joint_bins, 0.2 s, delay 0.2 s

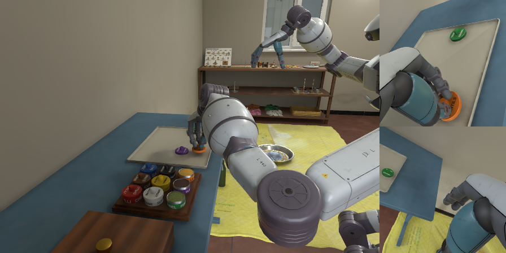R joints 117 76 -43 126 -97 97 -135, 591 -363 1117, 0 0 -100, 100 0 0, 119, tips 21 -14 152, 30 130 154, 6 130 155. L joints 99 45 -57 109 61 -74 23, 779 116 850, 0 0 -100, -84 54 0, 4, tips 22 -46 153, 34 -71 154, 9 -71 154. Torso joints 285. Base. Camera 439 960 1265, 39 -85 -35, -91 -40 -2

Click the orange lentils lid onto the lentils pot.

128 128 128 128 128 128 128 255 128 128 128 128 128 128 128 128 128 130 145 132 131 143 130 118 0 128 128 128 128 128 128 128 128 128 128 128 128 128
